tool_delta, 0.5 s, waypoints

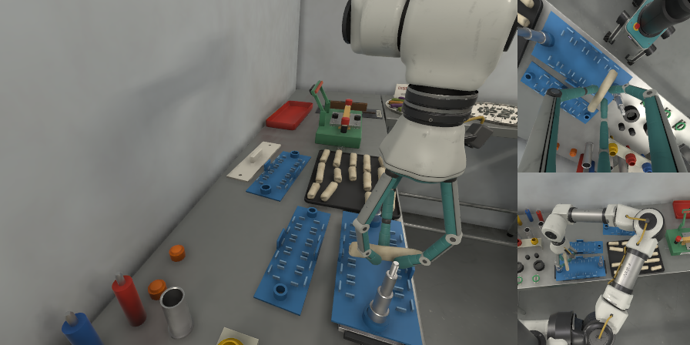R 178 297 261, 0 100 0, -20 0 -98, 22, tips 0 -18 199, 14 9 198, -14 9 198. Base. Camera 414, -1 52 86, 100 2 0

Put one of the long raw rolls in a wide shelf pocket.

R500510562500500514485t500504499i499497499m502497499 B500500500
